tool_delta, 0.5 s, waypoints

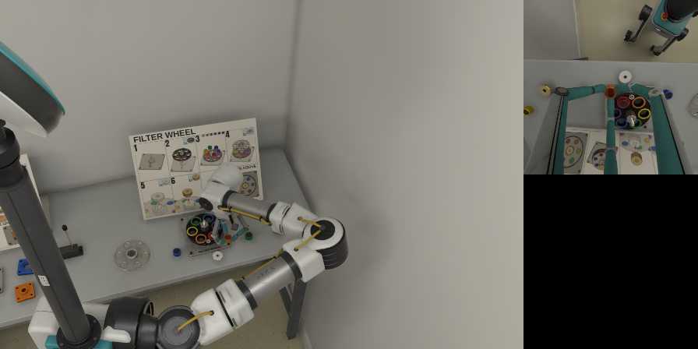R -55 1452 958, 0 100 0, -98 0 20, 21, tips 0 -17 199, 13 8 199, -16 9 199. Base. Camera 1531, 3 76 64, 100 -4 0

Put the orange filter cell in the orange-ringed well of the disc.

R492592521499500490485t500508498i490494496m510494497 B500500500
